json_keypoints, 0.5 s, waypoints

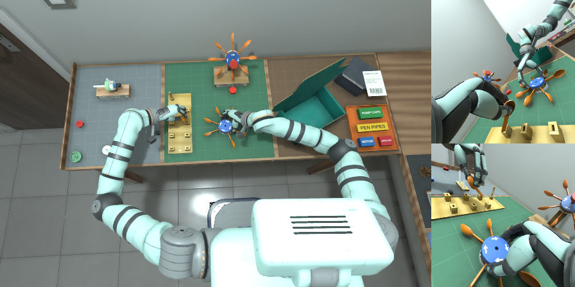R 498 85 30, -18 35 -92, 90 44 -1, 49, tips 12 9 104, 18 71 106, 3 69 105. L 517 256 92, 6 -48 -88, -52 73 -44, 0, tips 13 -35 104, 18 -45 105, 4 -44 105. Base. Camera 161 147 967, 27 -1 -96, -5 -100 0
{"right": {"points": [519.2, 42.8, 140.7, 467.0, 69.6, 30.5, 528.7, 100.1, 30.2], "thumb": [12.4, 8.6, 104.3], "index": [18.0, 71.2, 105.6], "middle": [3.4, 68.9, 104.8]}, "left": {"points": [509.2, 313.1, 197.5, 511.7, 263.1, 88.0, 522.1, 248.4, 96.8], "thumb": [12.8, -34.5, 104.4], "index": [18.0, -44.6, 105.4], "middle": [3.5, -43.8, 105.1]}, "base": [0.0, 0.0, 0.000]}

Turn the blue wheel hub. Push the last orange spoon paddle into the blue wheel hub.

{"right": {"points": [519.2, 42.8, 140.8, 473.7, 73.0, 30.6, 522.1, 96.9, 30.3], "thumb": [13.5, 19.3, 103.3], "index": [17.5, 63.8, 105.0], "middle": [3.5, 65.1, 104.2]}, "left": {"points": [446.5, 258.6, 189.2, 475.6, 228.3, 76.4, 476.4, 209.6, 83.4], "thumb": [13.9, -44.0, 100.3], "index": [17.0, -36.9, 102.3], "middle": [3.8, -39.3, 103.0]}, "base": [-0.1, 0.0, 0.000]}
